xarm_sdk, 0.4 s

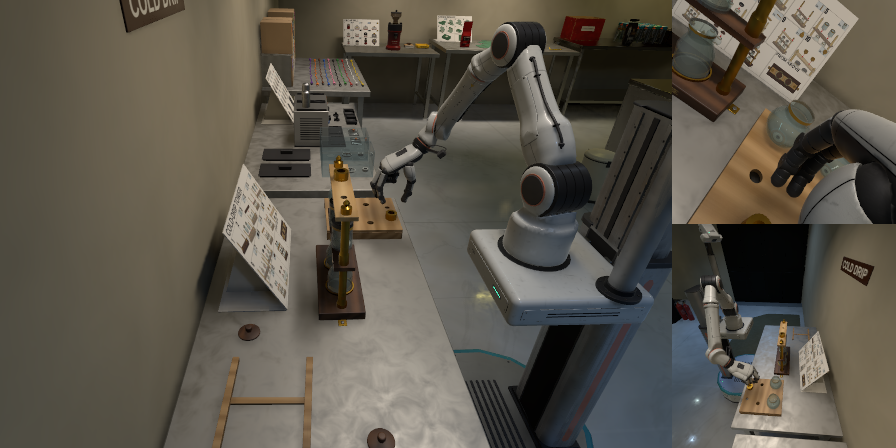R 317 -488 132, 0 1 -100, 100 0 0, 56, tips 22 28 177, 34 104 178, 9 105 178, -14 57 94, -30 55 84. Base. Camera 622 829 840, -7 -85 -53, -100 6 3
arm.set_servo_cartesian([317.4, -487.7, 132.1, 179.9, -0.5, 90.0])
arm.set_gripper_position(347)
arm.move_thumb(21.8, 27.8, 176.6)
arm.move_index(33.9, 104.2, 177.9)
arm.move_middle(9.0, 105.2, 177.9)
arm.move_ring(-13.7, 56.9, 93.6)
arm.move_little(-30.4, 55.3, 84.5)
base.move(0.0, 0.0, 0.0)

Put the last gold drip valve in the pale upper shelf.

arm.set_servo_cartesian([314.7, -496.5, 98.1, 179.9, 0.3, 89.9])
arm.set_gripper_position(350)
arm.move_thumb(21.8, 27.7, 176.7)
arm.move_index(33.9, 104.1, 177.9)
arm.move_ring(-13.8, 56.9, 93.0)
arm.move_little(-30.3, 55.3, 84.1)
